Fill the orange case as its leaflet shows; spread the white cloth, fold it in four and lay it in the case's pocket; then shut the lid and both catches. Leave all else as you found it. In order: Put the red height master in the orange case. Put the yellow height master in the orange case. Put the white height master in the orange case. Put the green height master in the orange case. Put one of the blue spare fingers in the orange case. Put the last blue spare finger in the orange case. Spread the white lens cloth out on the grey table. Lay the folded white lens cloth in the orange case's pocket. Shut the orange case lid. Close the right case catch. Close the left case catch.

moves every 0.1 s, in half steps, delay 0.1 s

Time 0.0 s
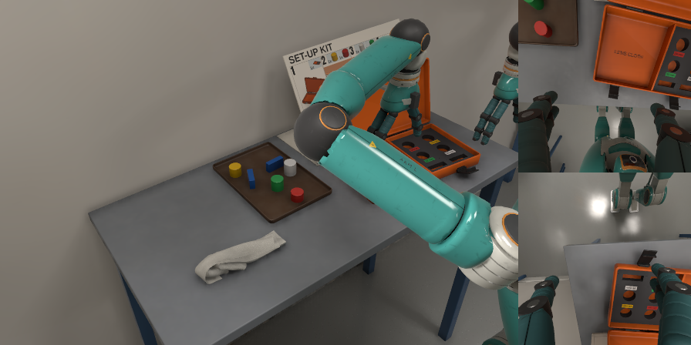C537 R643658501500600500416500445126t500425646i512574647m488574647e715614514 L568644465500600500584500555126t500575645i512426647m488426647e521599409

hold
B500501500
B500503500
B501506501
B501509501
B501512501
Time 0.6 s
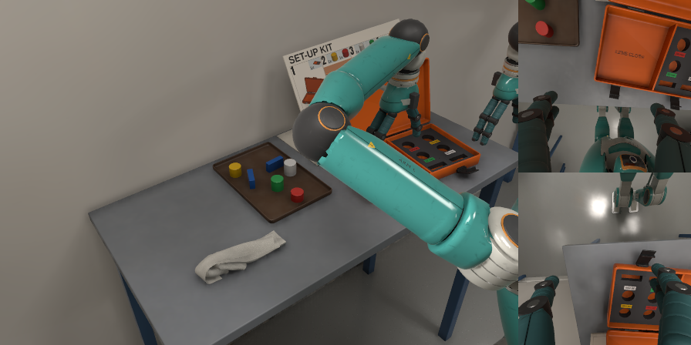C537 R642658500500600500417500445126t500425646i512574647m488574647e713614513 L567644465500600500584500555126t500575645i512426647m488426647e520599408

B502516501
B502518502
B502521502
B502523502
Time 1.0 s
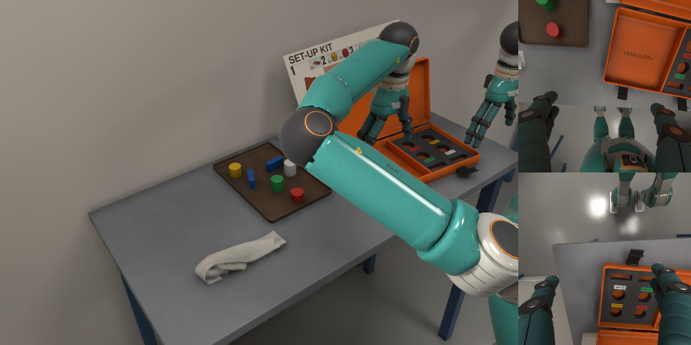C537 R635658497500600500417500445126t500425646i512574647m488574647e707614510 L561644461500600500583500555126t500575645i512426647m488426647e514599405

B503526502
B503528503
B503530503
B503531503
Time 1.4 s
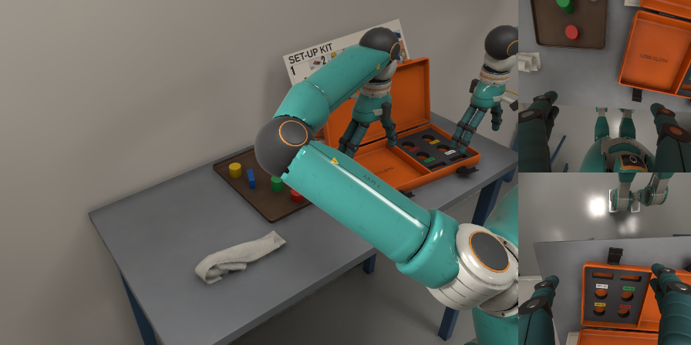C537 R624658492500600500417500444126t500425646i512574647m488574647e696614505 L550644455500600500583500556126t500575645i512426647m488426647e504599398

B503533503
B503535503
B504536503
B504537504
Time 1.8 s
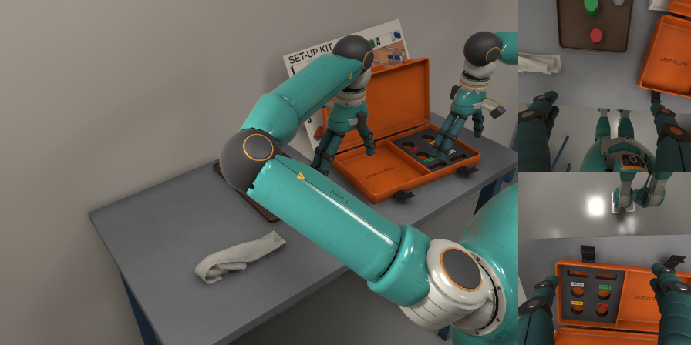C537 R609658483500600500418500443126t500425646i512574647m488574647e678614497 L535644446500600500582500557126t500575645i512426647m488426647e487599388

B504538504
B504538504
B504539503
B504539503
